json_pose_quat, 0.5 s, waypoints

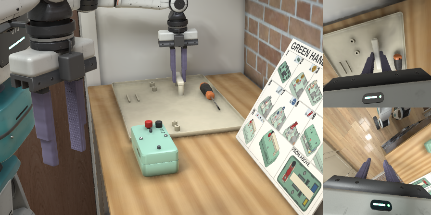R 323 -330 236, 0 0 -100, 52 85 0, 49. L 469 617 47, 0 0 -100, 99 15 0, 21. Base. Camera 529 -1031 574, -7 93 -36, 100 6 -3
{"right": {"position": [0.323, -0.330, 0.236], "rotation": [0.000, 0.271, 0.963, -0.002], "gripper": 0.049}, "left": {"position": [0.469, 0.617, 0.047], "rotation": [0.000, 0.653, 0.757, 0.000], "gripper": 0.021}, "base": [0.000, 0.000, 0.000]}

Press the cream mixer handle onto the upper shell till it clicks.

{"left": {"position": [0.469, 0.616, 0.096], "rotation": [0.000, 0.653, 0.757, 0.001], "gripper": 0.000}}
